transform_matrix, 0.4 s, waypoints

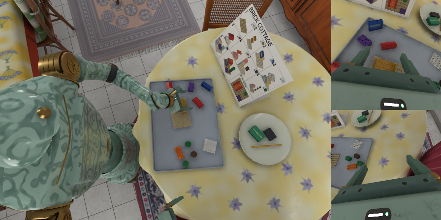R 464 -297 166, 72 26 -64, 34 -94 0, 110. L 520 210 83, 75 18 -64, 25 -97 1, 85. Base. Camera 384 -83 1039, 2 25 -97, 100 -6 1
right matrix: 0.604 0.341 0.721 0.464 0.223 -0.940 0.258 -0.297 0.765 0.005 -0.644 0.166; gripper: 0.110
left matrix: 0.617 0.249 0.746 0.520 0.170 -0.968 0.183 0.210 0.768 0.014 -0.640 0.083; gripper: 0.085
base: 0.000 0.000 0.000

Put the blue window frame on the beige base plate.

right matrix: 0.603 0.341 0.721 0.464 0.222 -0.940 0.259 -0.296 0.766 0.004 -0.643 0.166
left matrix: 0.474 0.647 0.597 0.623 0.405 -0.762 0.505 0.283 0.782 0.003 -0.624 0.084
